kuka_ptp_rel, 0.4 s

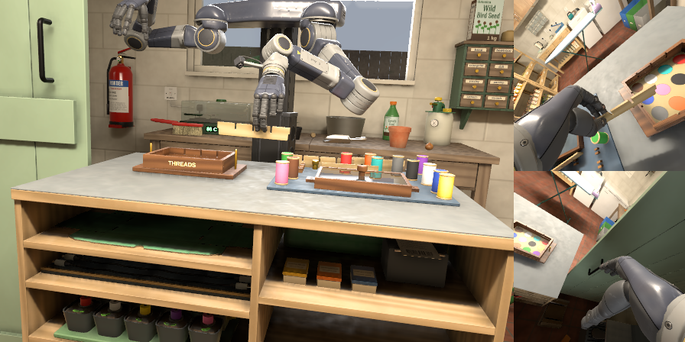R joints 79 94 -47 113 89 -98 34, 404 -311 1280, 0 0 -100, 100 0 0, 96, tips 15 -12 123, 21 106 124, 4 106 125, -13 107 122, -28 104 102. L joints 45 53 -74 103 24 -88 52, 531 190 1028, 0 1 -100, -98 -20 0, 0, tips 15 -41 124, 26 -53 125, 6 -54 126, -10 -42 56, -22 -42 51. Torso joints 687. Base. Camera 1567 587 1115, -92 -36 -18, -37 93 5

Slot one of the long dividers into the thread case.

R: PTP_REL {A1 0.01, A2 0.20, A3 0.25, A4 -0.11, A5 0.23, A6 -0.15, A7 0.02}
L: PTP_REL {A1 -20.55, A2 5.86, A3 4.20, A4 -15.90, A5 -0.73, A6 1.07, A7 7.76}
SET_torso({t1 -1.4})
